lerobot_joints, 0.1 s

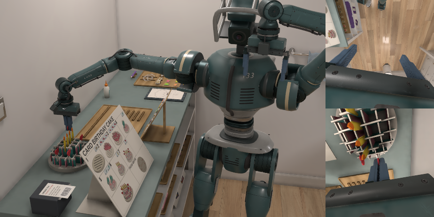R joints 71 96 -89 65 -81 76 -47, 272 -711 131, -1 0 -100, 26 -97 0, 3. L joints 159 36 -113 97 -34 106 -123, 314 161 540, 0 0 -100, 0 100 0, 110. Torso joints 483. Base. Camera 1588 440 1001, -81 -41 -42, -45 89 -1
{"right_j1.pos": 71.5, "right_j2.pos": 96.0, "right_j3.pos": -88.8, "right_j4.pos": 65.0, "right_j5.pos": -80.9, "right_j6.pos": 75.7, "right_j7.pos": -47.2, "right_grip.pos": 2, "left_j1.pos": 159.2, "left_j2.pos": 35.6, "left_j3.pos": -113.2, "left_j4.pos": 96.7, "left_j5.pos": -34.1, "left_j6.pos": 105.6, "left_j7.pos": -122.6, "left_grip.pos": 100, "t1.pos": 483.3, "forward.pos": 0.0, "left.pos": 0.0, "turn_left.pos": 0.0}

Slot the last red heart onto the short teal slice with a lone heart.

{"right_j1.pos": 70.7, "right_j2.pos": 95.7, "right_j3.pos": -89.8, "right_j4.pos": 64.6, "right_j5.pos": -80.0, "right_j6.pos": 74.1, "right_j7.pos": -47.4, "right_grip.pos": 0, "left_j1.pos": 159.2, "left_j2.pos": 35.6, "left_j3.pos": -113.2, "left_j4.pos": 96.7, "left_j5.pos": -34.1, "left_j6.pos": 105.6, "left_j7.pos": -122.6, "left_grip.pos": 100, "t1.pos": 483.3, "forward.pos": -0.2, "left.pos": -0.1, "turn_left.pos": 0.0}
